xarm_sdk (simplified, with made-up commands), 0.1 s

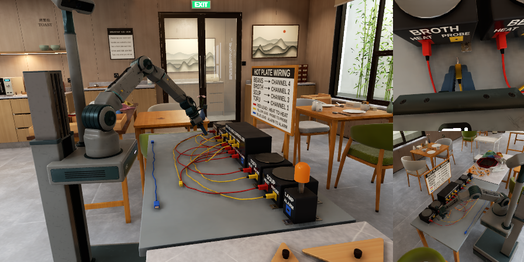R 552 451 40, 50 4 -87, 10 -99 1, 12. Base. Camera 434 -1094 441, 4 97 -24, 100 -5 -3
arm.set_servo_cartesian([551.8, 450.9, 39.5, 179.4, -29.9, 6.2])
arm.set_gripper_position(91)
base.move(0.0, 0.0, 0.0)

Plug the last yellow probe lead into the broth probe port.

arm.set_servo_cartesian([555.8, 450.9, 40.1, 179.4, -29.9, 6.3])
arm.set_gripper_position(0)
